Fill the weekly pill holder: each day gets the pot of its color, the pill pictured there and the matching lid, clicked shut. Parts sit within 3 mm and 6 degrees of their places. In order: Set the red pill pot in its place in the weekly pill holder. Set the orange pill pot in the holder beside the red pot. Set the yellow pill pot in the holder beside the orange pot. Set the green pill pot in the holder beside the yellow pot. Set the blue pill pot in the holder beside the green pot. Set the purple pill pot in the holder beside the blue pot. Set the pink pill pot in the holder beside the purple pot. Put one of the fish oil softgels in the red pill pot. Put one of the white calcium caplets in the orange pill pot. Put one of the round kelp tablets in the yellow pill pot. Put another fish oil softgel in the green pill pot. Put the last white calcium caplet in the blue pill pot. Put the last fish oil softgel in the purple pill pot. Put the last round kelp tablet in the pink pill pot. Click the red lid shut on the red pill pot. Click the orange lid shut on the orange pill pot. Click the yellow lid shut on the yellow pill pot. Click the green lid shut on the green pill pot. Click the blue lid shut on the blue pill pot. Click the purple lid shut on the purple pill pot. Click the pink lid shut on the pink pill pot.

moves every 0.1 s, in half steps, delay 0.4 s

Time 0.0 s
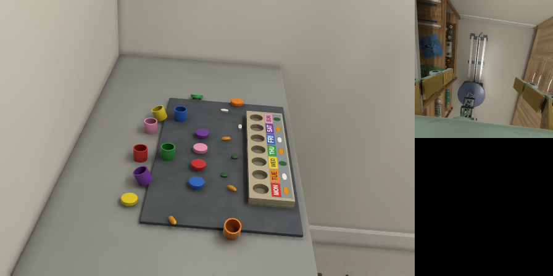C533 R693614518500600500600500495176e675437447

hold
B501500503
B504500510
B509500519
B513500529
B517500539
B521499548
B525498556
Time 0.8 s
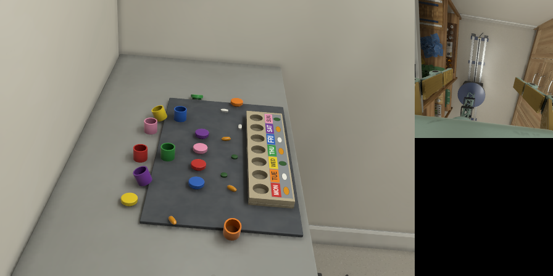C533 R691614519500600500600500496176e674437447

B529497562
B532495568
B534492573
B536490577
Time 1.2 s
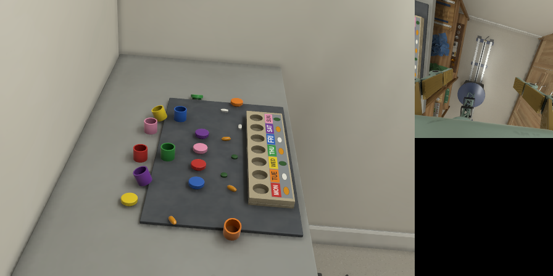C533 R669614531500600500600500509176e663437456

B537488580
B537486581
B536484581
B534481580
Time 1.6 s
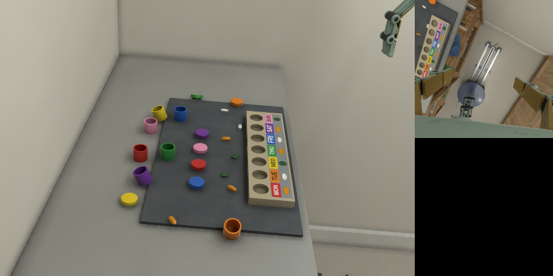C533 R635614545501600500596499529176e644437470

B531480578
B529480575
B526479570
B522480564
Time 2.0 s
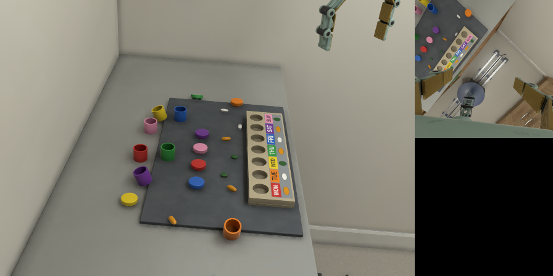C533 R594614553501600500586499552176e621437482

B519482557
B515483550
B511485542
B509489532
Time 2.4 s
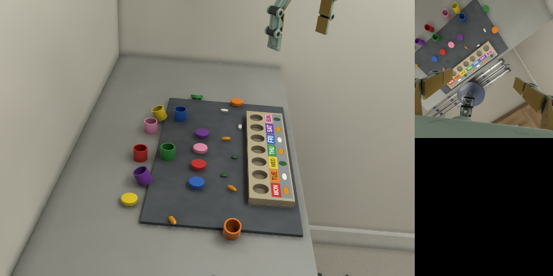C533 R562614551501600500572499569176e602437488

B506493523
B503495513
hold
hold
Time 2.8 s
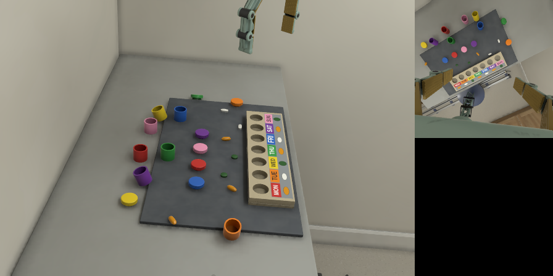C533 R543614546501600500562499579176e591437489

hold
hold
hold
hold
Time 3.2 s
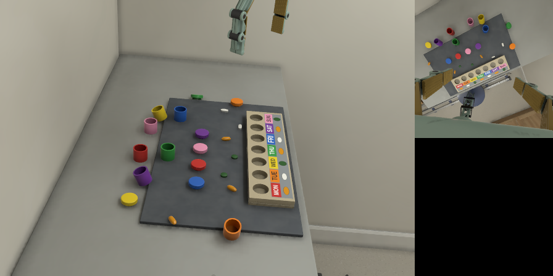C533 R539614544500600500559500581176e588437489

R500504500
R500516500e500516500
R500530500e501530497
R500540500e501542497
R500546500e498546501
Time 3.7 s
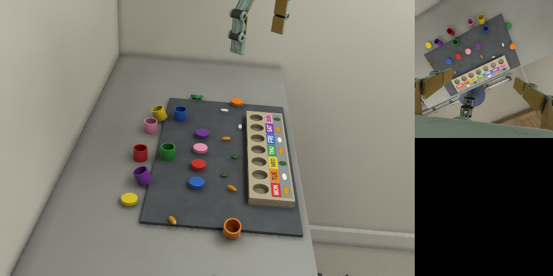C533 R539614544500600500559500581176e588437489

R500554500e496548506
R500550500e497544503
R500544500e500542500
R500540500e501542497
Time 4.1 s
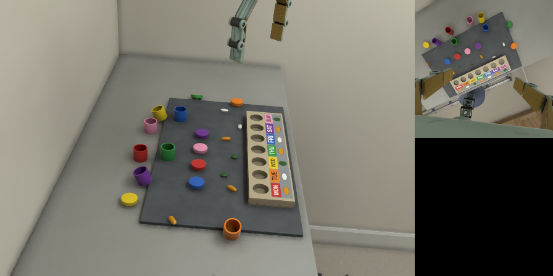C533 R539620544500600500559500581176e588443490

R500544500e500544500
R500544500e500542500
R500542500e500542500
R500538500e501540497
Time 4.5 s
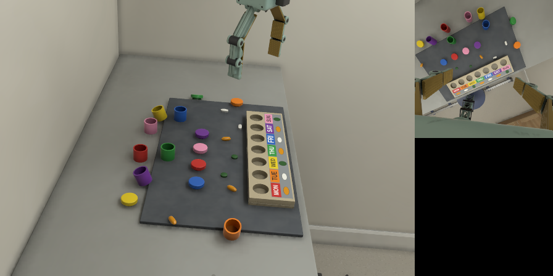C533 R539631544500600500559500581176e587453490

R500540500e501540497
R500540500e501540497
R500542500e500542500
R500540500e500540500
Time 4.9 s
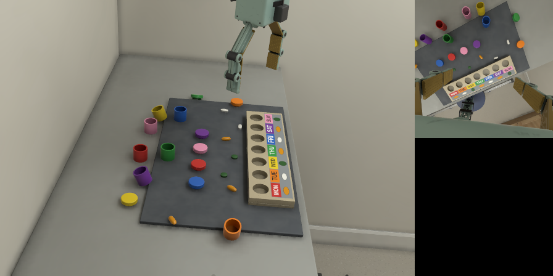C533 R539640544500600500559500581176e587462491

R500534500e503538497
R500522500e506530494
R500510500
R500502500
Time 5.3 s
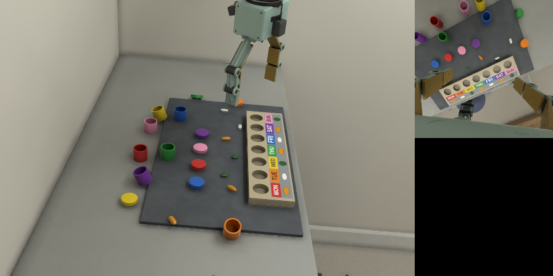C533 R539649544500600500559500581176e587471490

hold
hold
hold
R483502495500510500482
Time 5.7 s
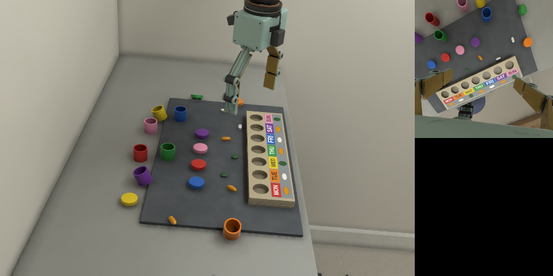C533 R539654544500600500559500581176e588477489

R464502488500520500464
R438502480500526500500
R419502476500530500460
R409504471500532500469
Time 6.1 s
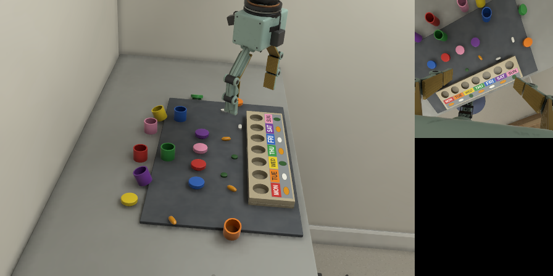C533 R538654544500600500560500580176e588477490

R409506471500532500466
R411508472501530502500
R410510473499530504477
R411510472499532504500
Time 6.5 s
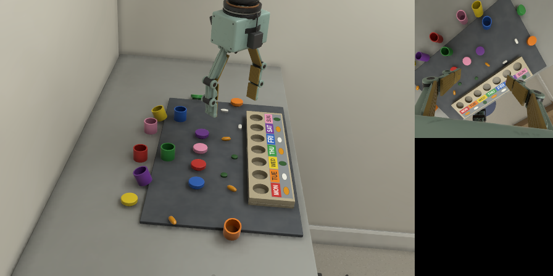C533 R524654540501600500575499566132e581479488

R410512473499532504473
R409514471499530503500
R411518472499530503473
R412522474501532504500
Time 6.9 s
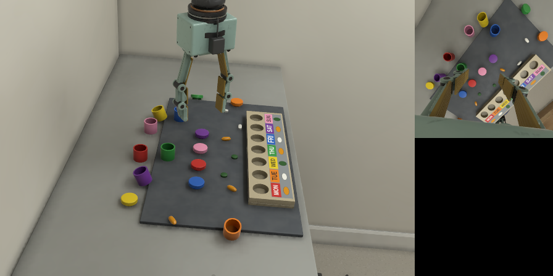C533 R505656533501600500589499546089e569485485

R415528475501532504500
R422540477499530504500
R435548479499530504500
R462542488499524504500
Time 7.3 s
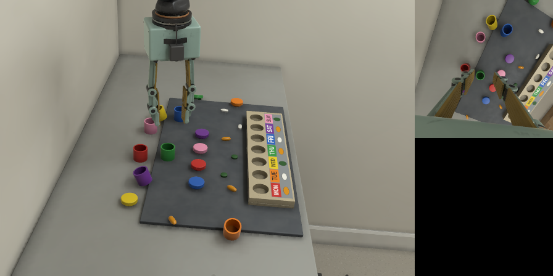C533 R485659528502600500597498523054e557492482

R485530495499514504500
R499518503499508504500
R501512502
hold
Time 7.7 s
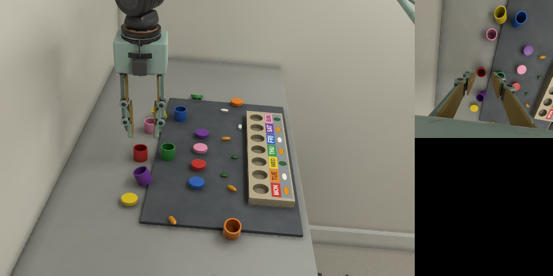C533 R470668523502600500600498500051e545501481

R502500499501500502500
hold
hold
R500512500
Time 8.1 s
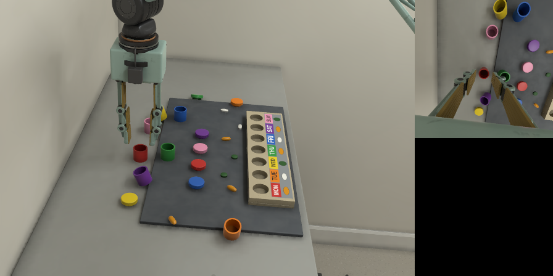C533 R469671523501600500600499495051e542504482

R502524499
R500532500
R500530500
R500524500
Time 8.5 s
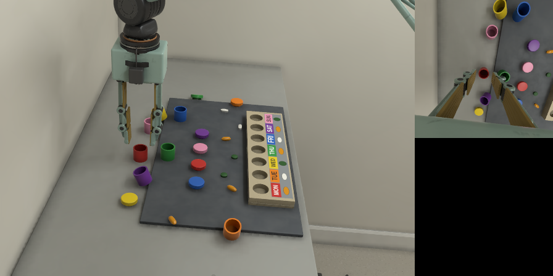C533 R469671523500600500600500495051e543504482

R500516500
R500508500
R500502500
hold
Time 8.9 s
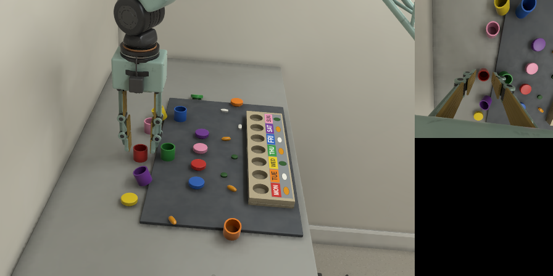C533 R469678523500600500600500495051e540507483

R500498500500500500479
hold
hold
hold
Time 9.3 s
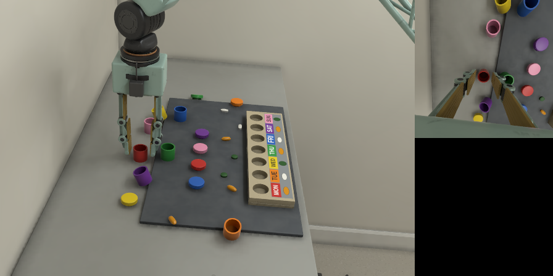C533 R469679523500600500600500495051e539508484

hold
hold
R500498500500500500491
R500484500
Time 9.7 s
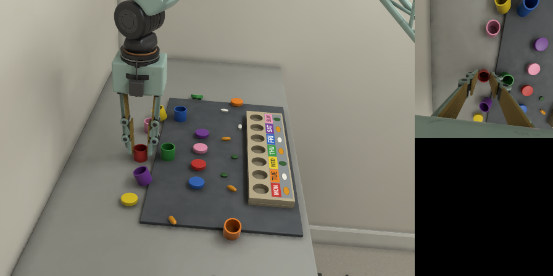C533 R469679523500600500600500495036e539508484

R502464499
R504436499
R513422495
R548434479
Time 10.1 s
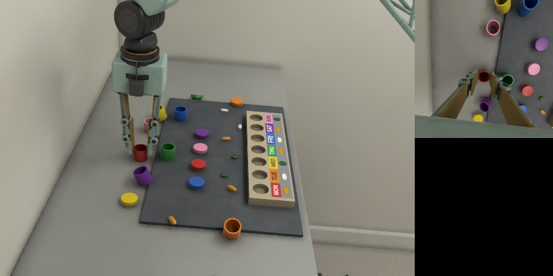C533 R469679523500600500600500495036e539508484

R580464463
R598484454
R602490453
R602494453
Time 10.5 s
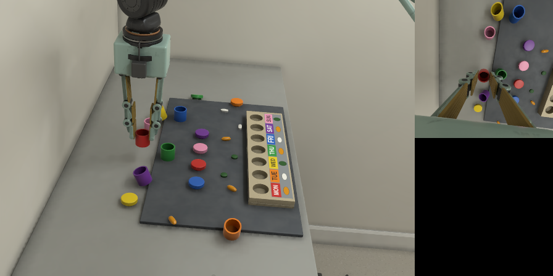C533 R472665522499600500600501495036e545501480

R602498453
R602500453
R602504453
R602506453
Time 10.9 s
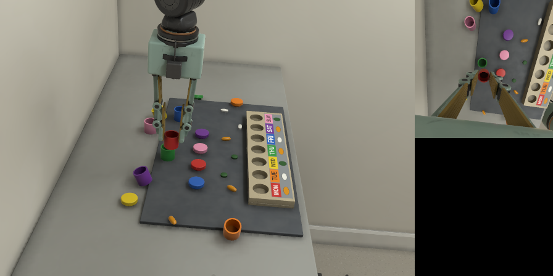C533 R492662512498600501600502495036e558487474

R602508453
R600510453
R598514454
R591522457
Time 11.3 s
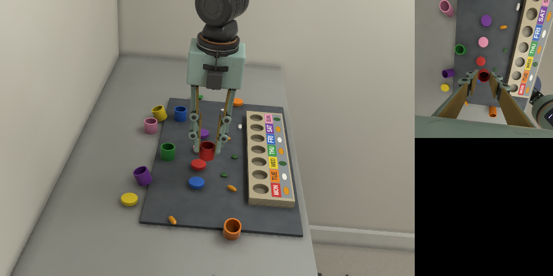C533 R514662502498600501600502495036e569478469

R576526464
R549526478
R522524490
R506516498
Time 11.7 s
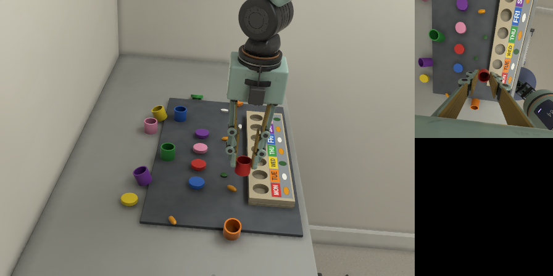C533 R535664492498600501600502495036e578473466

R500510500
hold
hold
R500500500
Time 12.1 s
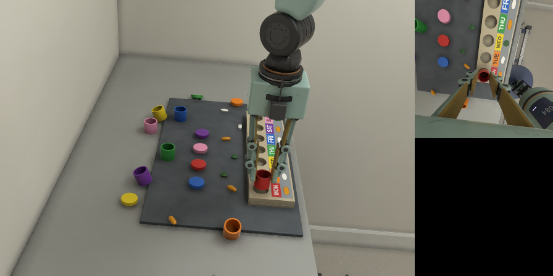C533 R544670487500600500600500495036e578473467

hold
hold
hold
R500502500
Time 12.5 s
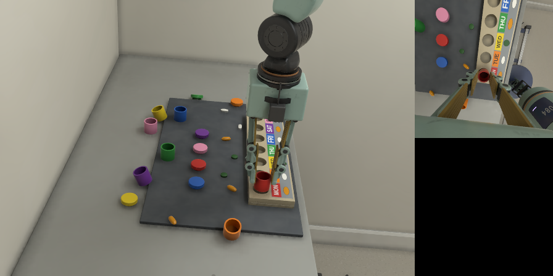C533 R544670487500600500600500495036e576474468

R498506501
R498508501
R500508500
R500508500
R500508500
R500510500
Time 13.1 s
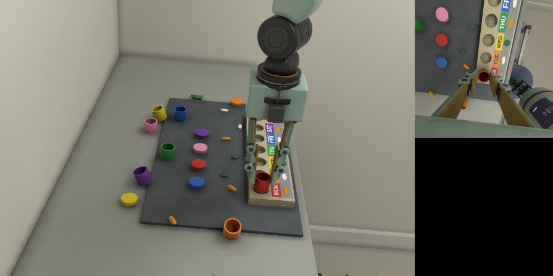C533 R544671488500600500600500495036e576474468

R500510500
R500510500
R500508500
hold
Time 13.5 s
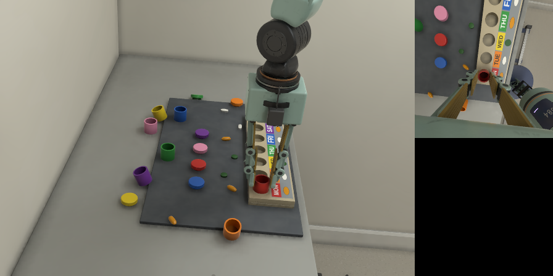C533 R544673488500600500600500495036e574476469

R500500500
hold
hold
hold
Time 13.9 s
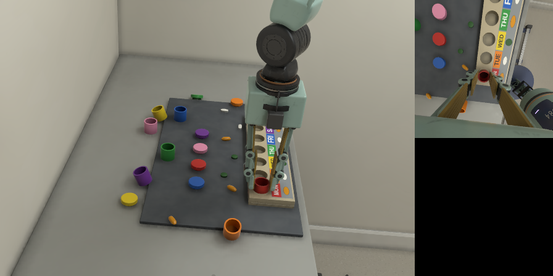C533 R544675488500600500600500495036e572477470

hold
hold
R500500500500500500514
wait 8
R500490500
R500472500
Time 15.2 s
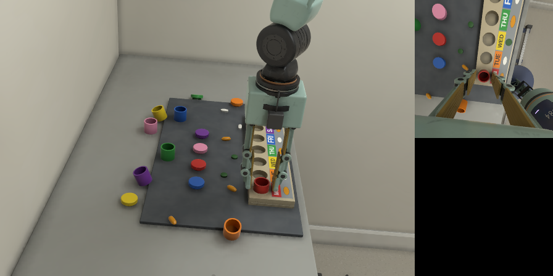C533 R544675488500600500600500495050e572477470

R492458484504500501500
R478456457511498500500
R469466439515498499500
R469480437515498499500
R468490439515498499500
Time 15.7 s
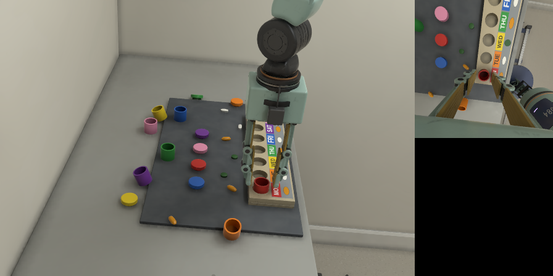C533 R544671487500600500600500495050e575475469

R469496437513500500500
R467500433513500500500
R467504431513498500500
R467510431515498499500
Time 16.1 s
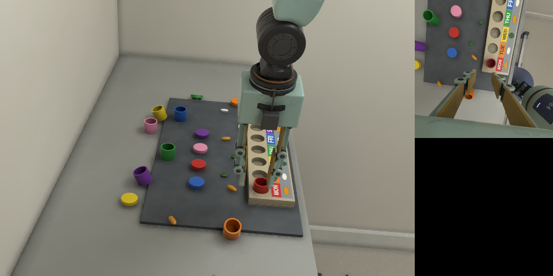C533 R537664475500599511600500496050e576470453

R468516435515498501500
R473524448513498502500
R485524471511498500500
R497520492
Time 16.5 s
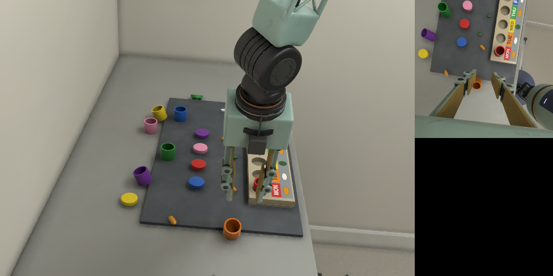C533 R530664461501597523600499497050e570471437

R500514500501500502500
R503508501
hold
hold
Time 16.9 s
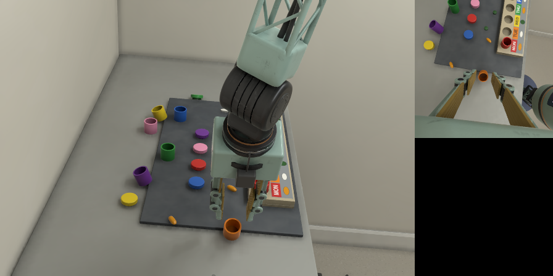C533 R526668452501595533600499498050e560476424

hold
hold
R500512500
R499524498502502499500
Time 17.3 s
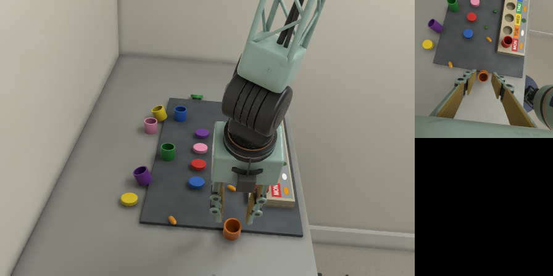C533 R526670452501594533600500498050e558477423

R497532499
R498532501
R501526502
R500516500
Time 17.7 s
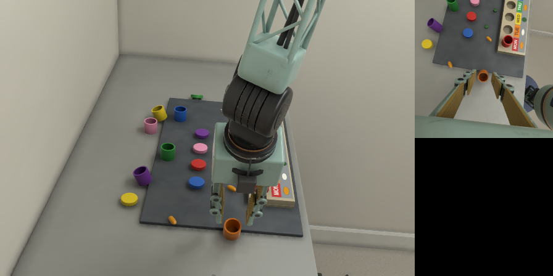C533 R526671452500594533600500498050e557478424

R502506499
hold
hold
R500500500500500500480
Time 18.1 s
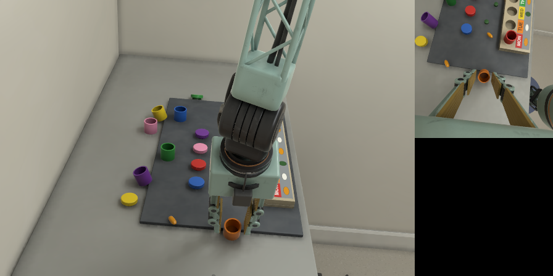C533 R526678452501594534600499497050e550483423

hold
hold
hold
hold
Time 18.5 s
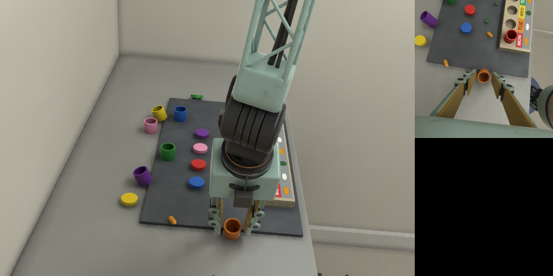C533 R526679452501594534600500498050e549484423

hold
R500496500500500500492
R500482500
R501466504
R509452524496500499500
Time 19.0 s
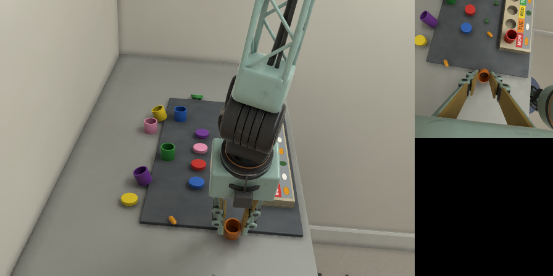C533 R526679452501594534600500498036e549484423

R517446547490502502500
R526454567485502501500
R529468575487502500500
R528480579489502498500
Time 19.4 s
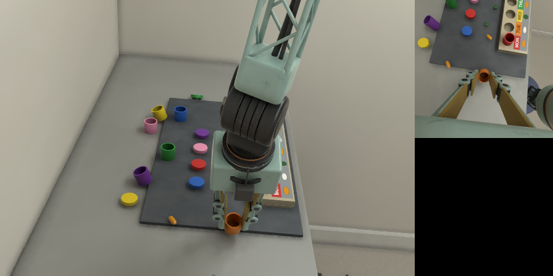C533 R526675452501594534600500498036e553481423

R530484578489500498500
R528488577489500500500
R527490575489500500500
R527494575491502499500
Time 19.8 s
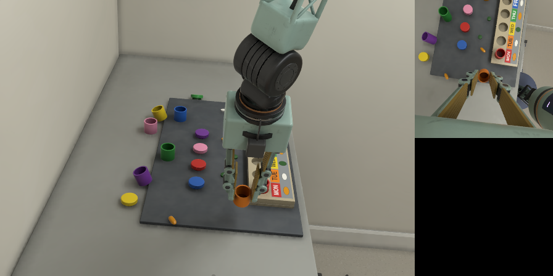C533 R530665465500597524600501497036e568472437

R527498575491502499500
R529506575489500500500
R528518573489500500500
R522528562489500500500
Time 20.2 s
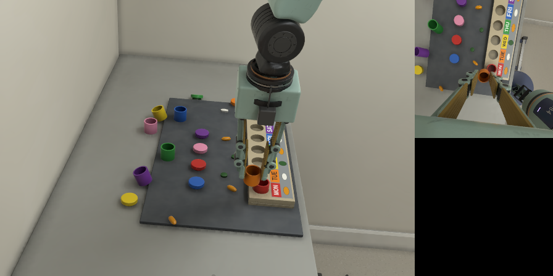C533 R538663483500599513600500496036e577469452

R512530532493500498500
R503524509497500499500
R501516497
R501510497
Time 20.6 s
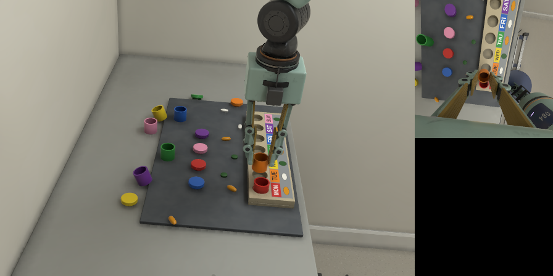C533 R544665499500600503600500495036e581471468

hold
hold
hold
hold
